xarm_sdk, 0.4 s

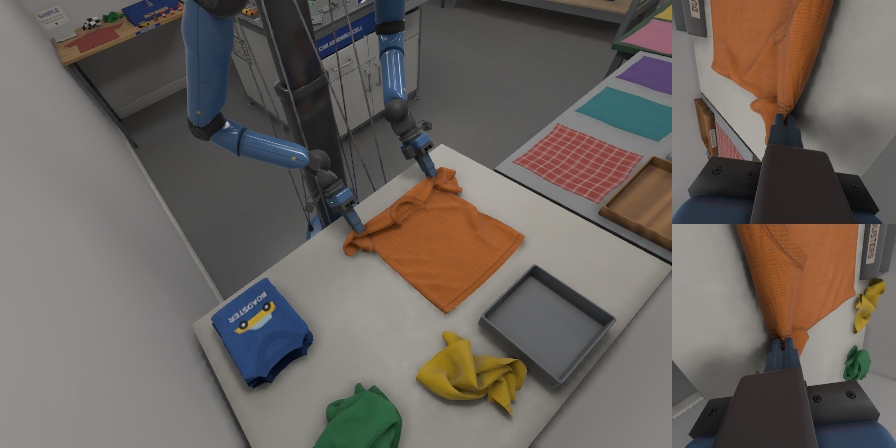R 308 -156 32, 69 0 -72, 72 0 69, 5. L 307 153 33, 69 0 -72, -72 -1 -69, 4. Base. Camera 798 -467 796, -56 28 -78, 61 78 -16
right.set_servo_cartesian([307.8, -155.9, 32.4, 136.3, -0.2, 90.0])
right.set_gripper_position(42)
left.set_servo_cartesian([306.9, 152.8, 33.1, -136.2, -0.4, -89.9])
left.set_gripper_position(32)
base.move(0.0, 0.0, 0.0)

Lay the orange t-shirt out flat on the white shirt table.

right.set_servo_cartesian([307.8, -155.9, 32.1, 135.8, -0.1, 90.0])
right.set_gripper_position(268)
left.set_servo_cartesian([307.0, 152.8, 32.9, -136.1, -0.3, -89.9])
left.set_gripper_position(267)
base.move(0.0, 0.1, 0.0)
